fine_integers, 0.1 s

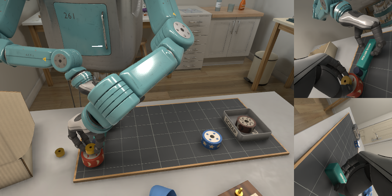R 405 144 31, 44 4 -90, -8 100 1, 21, tips 13 28 124, 21 64 125, 3 65 124. L 529 155 63, 0 0 -100, 32 95 0, 19, tips 16 -29 124, 24 -63 125, 5 -63 125. Base. Camera 837 342 451, -81 -11 -58, -14 99 1
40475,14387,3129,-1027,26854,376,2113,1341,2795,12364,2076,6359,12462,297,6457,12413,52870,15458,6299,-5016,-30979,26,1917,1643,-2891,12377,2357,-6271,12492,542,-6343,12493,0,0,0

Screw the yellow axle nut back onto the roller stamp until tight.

40481,14031,1648,-1095,26989,177,640,2131,7074,10118,2013,3497,11113,421,5058,11831,52960,15502,6299,-9539,-29895,17,2104,1637,-2869,12350,2357,-6471,12492,542,-6543,12492,-2,2,0
